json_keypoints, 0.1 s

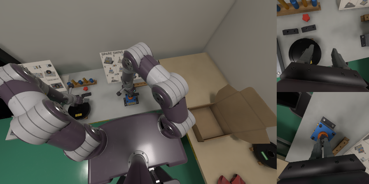R 382 -21 145, 0 -1 -100, 73 69 -1, 12. L 395 335 172, 36 -14 -92, -35 -94 1, 60. Base. Camera 5 -11 904, 45 -9 -89, -20 -98 0
{"right": {"points": [382.2, -20.0, 265.0, 370.1, -31.6, 145.1, 393.2, -9.8, 144.9]}, "left": {"points": [351.5, 351.8, 282.8, 380.4, 297.2, 172.3, 408.8, 372.5, 171.9]}, "base": [0.0, 0.0, 0.000]}

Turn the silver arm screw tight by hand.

{"right": {"points": [381.9, -19.8, 265.2, 364.4, -36.5, 145.4, 398.4, -4.4, 145.1]}, "base": [0.0, -0.2, 0.000]}
